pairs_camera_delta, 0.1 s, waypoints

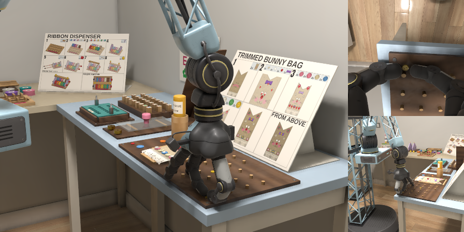R 74 177 988, 1 97 25, -50 -21 84, 12, tips 0 -19 158, 30 125 157, 0 17 160, -30 125 157. Base. Camera 426, 0 -97 -26

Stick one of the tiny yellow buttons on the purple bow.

position x=+0 y=+1 z=+0 rotation rx=+0.2 ry=-0.2 rz=+0.2 grip=-8 thumb thumb_x=+0 thumb_y=+5 thumb_z=+0 index index_x=+0 index_y=+0 index_z=+0 middle middle_x=+0 middle_y=-4 middle_z=+0 ring ring_x=+0 ring_y=+1 ring_z=+0 | base forward=-1 left=+0 turn_left=+0.0
